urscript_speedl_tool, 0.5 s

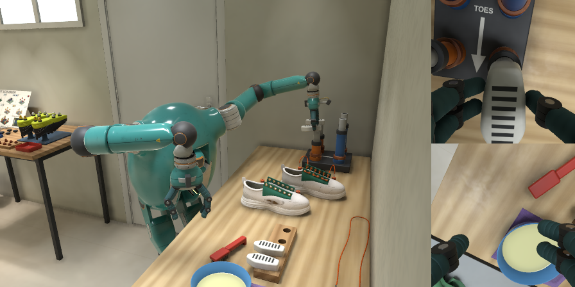R -91 505 868, 1 100 1, 98 -1 19, 64, tips 0 -41 146, 12 40 147, -12 40 147. L 479 492 1658, 10 100 -2, -31 1 -95, 37, tips 0 28 146, 12 -24 147, -12 -27 147. Base. Camera 710, -1 32 95, 100 3 0

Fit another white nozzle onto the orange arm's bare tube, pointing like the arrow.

speedl(in_tool([0.000, 0.000, 0.000, 0.00, 0.00, 0.00]), a=5) # right
rq_move(124) # right
set_thumb([0.000, 0.000, 0.000]) # right
set_index([0.000, 0.000, 0.000]) # right
set_middle([0.000, 0.000, 0.000]) # right
speedl(in_tool([0.002, 0.004, -0.002, 0.03, -0.09, -0.29]), a=5) # left
rq_move(217) # left
set_thumb([0.000, -0.030, -0.008]) # left
set_index([0.000, 0.012, -0.004]) # left
set_middle([0.000, 0.021, -0.005]) # left
set_base([0.000, 0.000, 0.000])
